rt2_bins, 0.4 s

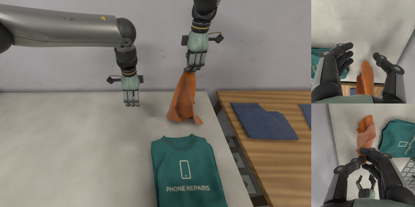R 612 -151 362, -1 1 -100, -98 -19 1, 0, tips 0 -5 143, 23 1 143, 0 12 147, -23 2 144. L 564 104 222, -1 0 -100, 100 1 -1, 49, tips 0 34 145, 23 -32 147, 0 -33 147, -23 -33 147. Base. Head 0 48. Camera 135 0 666, 67 0 -75, 0 -100 0

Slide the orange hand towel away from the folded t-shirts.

0 128 128 130 128 128 128 255 128 128 128 128 128 128 128 128 128 128 128 128 127 129 129 126 126 132 154 128 128 128 128 128 128 128 128 128 128 128 128 128 128 128 128 128
